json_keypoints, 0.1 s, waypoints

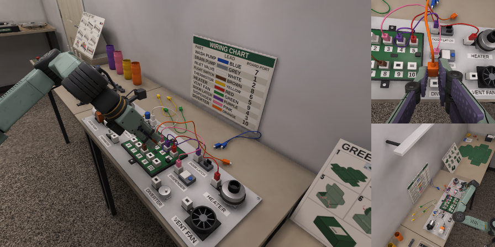R 655 -282 1050, 54 -11 -83, 0 -99 13, 15. Base. Camera 391 -712 1450, 56 60 -57, 74 -67 3
{"arm": {"points": [590.2, -269.5, 1150.3, 655.3, -264.8, 1048.1, 655.3, -299.6, 1052.5]}, "base": [0.0, 0.0, 0.000]}

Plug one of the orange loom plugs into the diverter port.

{"arm": {"points": [586.8, -273.0, 1144.5, 652.0, -275.8, 1043.3, 651.9, -295.6, 1045.8]}, "base": [0.1, -0.1, 0.000]}
